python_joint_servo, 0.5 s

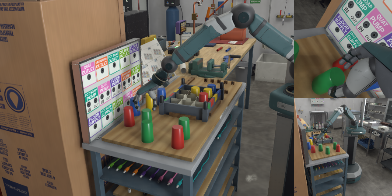R joints 52 44 86 13 0, 481 -522 121, 0 0 -100, 61 -79 0, 56, tips 15 11 124, 24 82 125, 6 82 126. Torso joints 704. Base. Camera 1340 450 689, -62 -69 -37, -73 68 -5
arm.servo_j([0.916, 0.760, 1.508, 0.226, 0.001])
arm.gripper.move(0.056)
arm.move_thumb(0.015, 0.011, 0.124)
arm.move_index(0.024, 0.082, 0.125)
arm.move_middle(0.006, 0.082, 0.126)
torso.move(0.704)
base.move(0.000, 0.000, 0.000)

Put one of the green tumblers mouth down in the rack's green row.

arm.servo_j([0.916, 0.784, 1.512, 0.196, 0.000])
arm.gripper.move(0.054)
arm.move_thumb(0.015, 0.014, 0.124)
arm.move_index(0.024, 0.080, 0.125)
arm.move_middle(0.006, 0.080, 0.126)
